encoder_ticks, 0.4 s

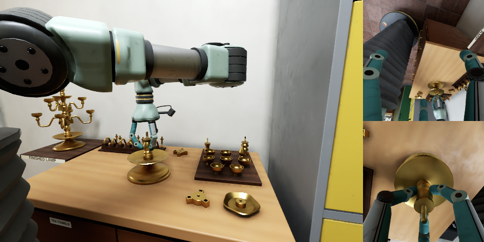R joints 26 89 -28 128 -126 108 53, 312 -435 1008, -1 0 -100, -66 76 0, 27, tips 0 -21 146, 21 9 146, -17 12 146. L joints 89 30 -64 106 -116 125 40, 430 73 1153, -14 -28 -95, 99 4 -15, 142, tips 0 82 147, 71 -41 147, -71 -41 147. Torso joints 431. Base. Camera -272 -296 1198, 89 -42 -18, -43 -90 -2
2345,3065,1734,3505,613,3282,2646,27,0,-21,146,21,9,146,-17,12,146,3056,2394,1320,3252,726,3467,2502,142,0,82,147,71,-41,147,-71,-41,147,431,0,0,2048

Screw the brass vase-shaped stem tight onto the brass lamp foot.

2345,3064,1735,3505,615,3284,2660,22,0,-23,146,21,9,146,-18,12,146,3056,2394,1320,3253,726,3467,2502,142,0,82,147,71,-41,147,-71,-41,147,431,0,0,2048
